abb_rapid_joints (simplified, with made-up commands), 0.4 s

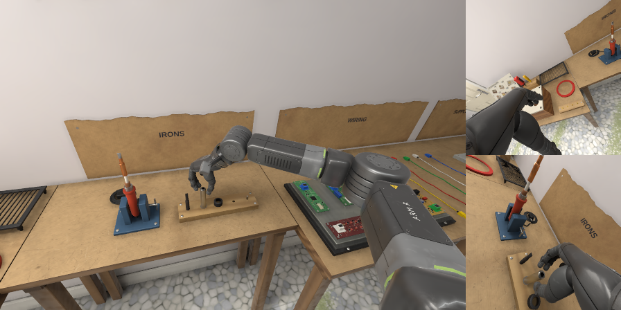R joints 87 52 -83 91 76 -54 15, 590 -241 103, 0 0 -100, 90 44 0, 29, tips 15 24 124, 24 67 126, 7 69 125, -10 40 66, -21 39 60. L joints 32 108 12 108 107 -86 21, 356 431 392, 0 0 -100, -100 0 0, 96, tips 15 12 123, 21 -106 124, 4 -106 125, -13 -107 122, -28 -104 102. Torso joints 231. Base. Head -31 28. Camera 121 -46 559, 71 -45 -54, -51 -86 5
T_ROB_R: MoveAbsJ [87.2,52.5,-82.9,90.8,75.8,-54.4,14.8], v10, fine, tool0;
T_ROB_R: g_MoveTo 28.9;
T_ROB_R: Set_thumb [14.7,24.4,124.3];
T_ROB_R: Set_index [23.9,67.0,125.8];
T_ROB_R: Set_middle [6.8,69.4,125.4];
T_ROB_R: Set_ring [-10.0,40.0,66.3];
T_ROB_R: Set_little [-21.2,39.3,59.6];
T_ROB_L: MoveAbsJ [32.3,107.6,11.9,108.0,106.8,-85.7,20.8], v10, fine, tool0;
T_ROB_L: g_MoveTo 96.0;
T_ROB_L: Set_thumb [15.0,12.0,123.1];
T_ROB_L: Set_index [21.1,-105.6,124.2];
T_ROB_L: Set_middle [4.0,-106.2,125.3];
T_ROB_L: Set_ring [-12.6,-106.9,121.5];
T_ROB_L: Set_little [-28.2,-104.4,102.2];
Set_torso [230.9];
Set_base [0.0,0.0,0.0];
Set_head [-30.8,28.1];

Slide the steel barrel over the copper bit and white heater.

T_ROB_R: MoveAbsJ [85.8,52.4,-83.1,90.6,74.9,-53.0,14.9], v40, fine, tool0;
T_ROB_R: g_MoveTo 14.7;
T_ROB_R: Set_thumb [14.9,30.4,124.4];
T_ROB_R: Set_index [24.0,55.7,125.0];
T_ROB_R: Set_middle [6.8,61.3,125.4];
T_ROB_R: Set_ring [-10.1,39.9,66.0];
T_ROB_R: Set_little [-20.9,39.5,59.2];
Set_base [0.0,0.1,0.0];
